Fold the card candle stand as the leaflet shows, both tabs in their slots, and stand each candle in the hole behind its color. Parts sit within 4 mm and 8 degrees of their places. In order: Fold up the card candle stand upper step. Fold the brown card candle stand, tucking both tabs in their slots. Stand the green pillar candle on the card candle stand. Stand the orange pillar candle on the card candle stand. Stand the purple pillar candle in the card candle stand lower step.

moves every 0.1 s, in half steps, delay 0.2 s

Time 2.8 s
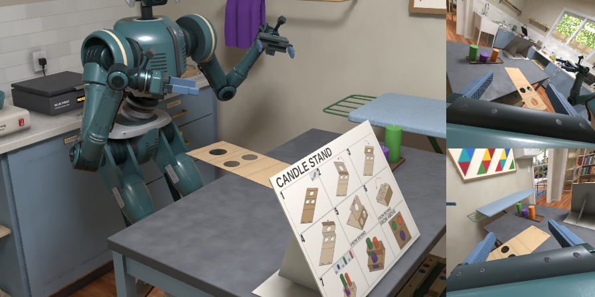C520 R479596640597520513514494401110e392651648 L545596755508517402404475488110e495644821

hold
B499499494
B498498480
B496497461
B495495446
B494494439
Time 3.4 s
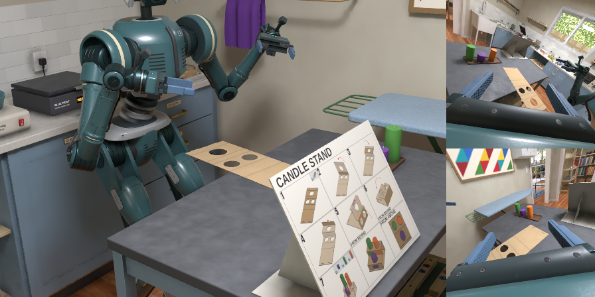C520 R474596638598520509511494401110e389651649 L544596751504517402403475492110e496644820

B494494439
B494495446
B496497461
B498498481
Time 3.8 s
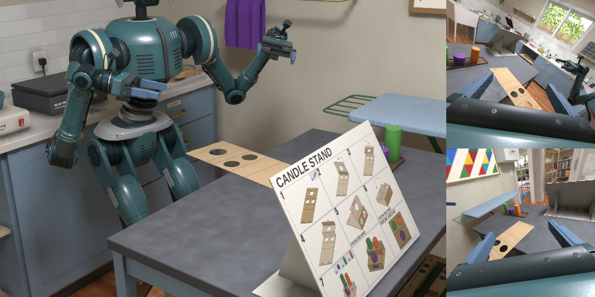C520 R453596631598520492493494400110e371651656 L541596730487517402403475508110e505644807

hold
hold
hold
hold
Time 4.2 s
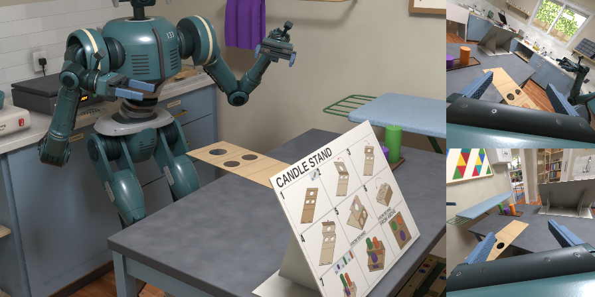C520 R446596630597520487488494401110e364651661 L539596724482517403404475513110e508644801

hold
R500502500 L500502500
R500514500e500514500 L500514500e500514500
R500532500e500532500 L500532500e500532500
R500546500e499546503 L500546500e497546499
R500552500e498548508 L500552500e494548499
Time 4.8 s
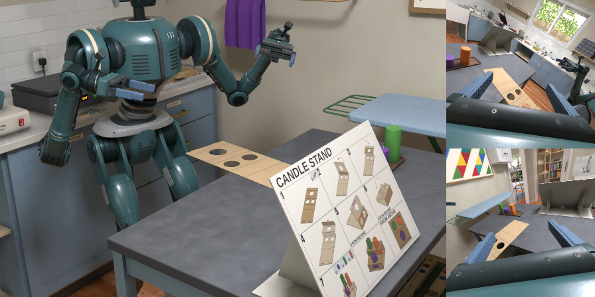C520 R446597630597520487488494401110e364652661 L539597724482517403404475513110e508645801

R500550500e498546508 L500550500e494546499
R500542500e500542500 L500542500e500542500
R500526500e503532486 L500528500e511532502
R500510500 L500510500
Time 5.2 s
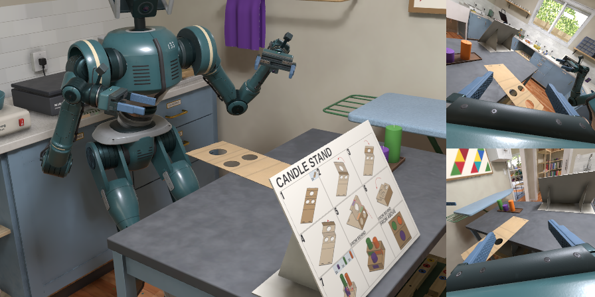C520 R446608630597520487488494401110e364661662 L539607724482517403404475513110e507655801

hold
hold
hold
hold
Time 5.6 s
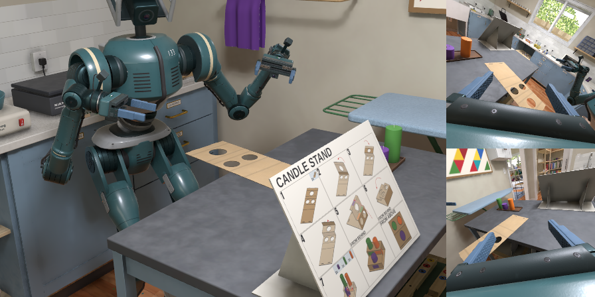C520 R446611630597520487488494401110e364665660 L539610724482517403404475513110e509659801

L493514473510502510460
L484528441520502522460
L467542406534504532460
L456548390545504537460
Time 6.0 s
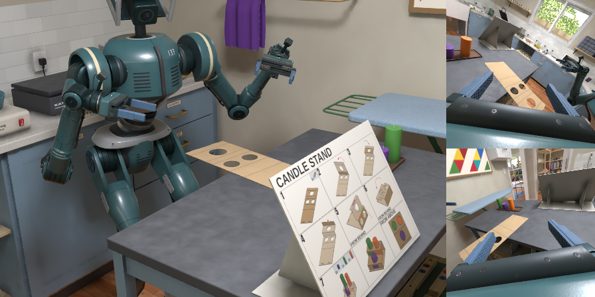C520 R446611630597520487488494401110e364666660 L539612722481519404405473513109e509659801

L450544396548500530460
L452538412544496521464e592410485
L454532430541494513500e585408475
L460528442539492507500e577414464
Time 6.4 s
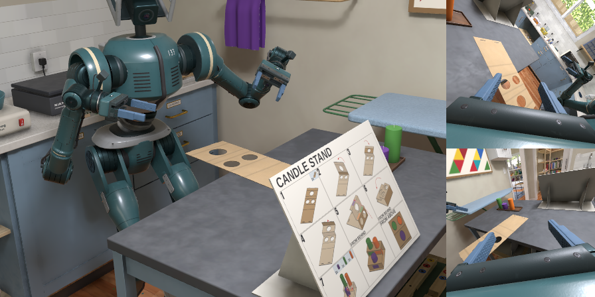C520 R446611630597520487488494401110e364666661 L531621702472540413414449504073e524646803

L468528454538490503500e561450436
L469536458540484499500e543498397
L467544455546476493500e533516365
L459564455551466482500e524512348
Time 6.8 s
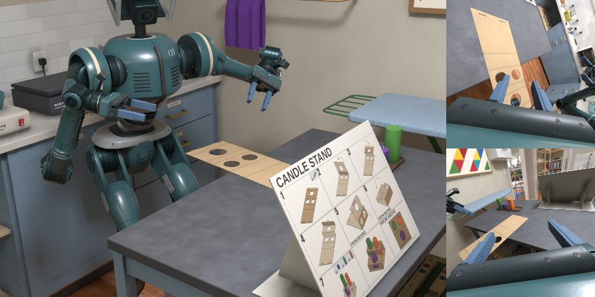C520 R446611630597520487488494401110e364666660 L522627689472561426418445485046e539630795

L453588460553454468500e507512335
L453588474542458466500e496506364
L462570487524470471500e496492413
L477546499510484483500e499488460
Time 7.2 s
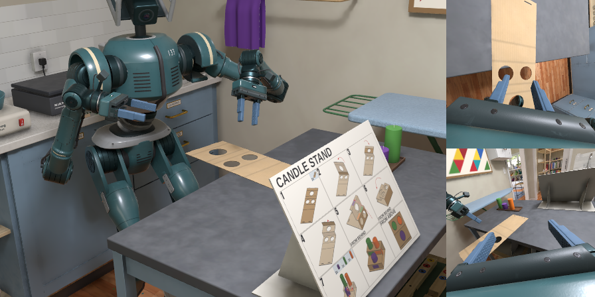C520 R446611630597520487488494401110e364666660 L513641680496586450420467450046e544634764

L490522500503494493500e500494486
hold
L500500500500500500500
hold
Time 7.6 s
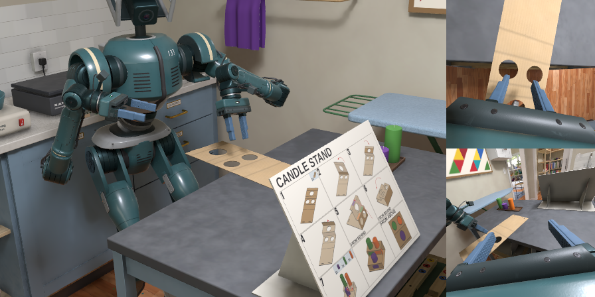C520 R446611630597520487488494401110e364666660 L508651678515591460425484436046e544632752

hold
R505514511517492503460 L499516491511500502500e501490484
R510530522537484504460 L501534480522500504500e501480466
R512546535556476507460 L504550471532500505500e499470450
R512552550570470510460 L505556468538500506500e496468442
R508544558577468510460 L503550476537500511500e495472450
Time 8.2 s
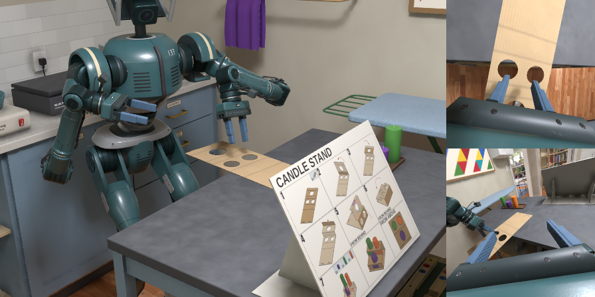C520 R447614632597523495494506400101e364666661 L508655677514593467425488434046e544630749

R504534558577468510460 L503542486531500517500e493486466
R498522557577470510460 L502532496524500517500e495498482
R496514554576470511463 L501522497517500515500e498498489
R494506541564476509500 L500510500e499494496
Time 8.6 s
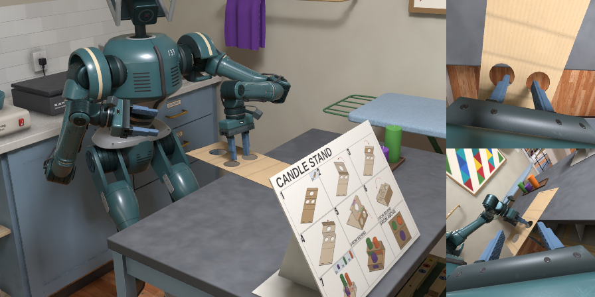C520 R449623643593523529512556418065e365668664 L508665672507599492426500433046e543625739

R495500528546482507500 L500504500502500503474
R496498515524490503500
hold
hold
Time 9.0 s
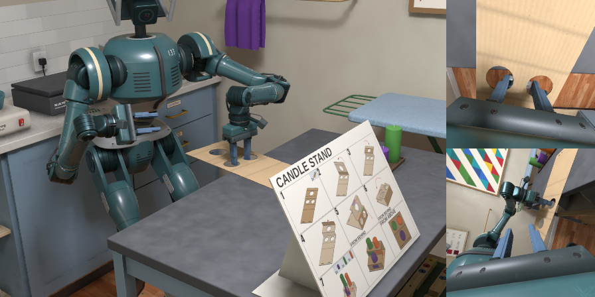C520 R448624652584510553519587454029e366669667 L508668671500600500426500433044e542625737

hold
hold
hold
hold
R498496508517496503500 L500494500500498500500
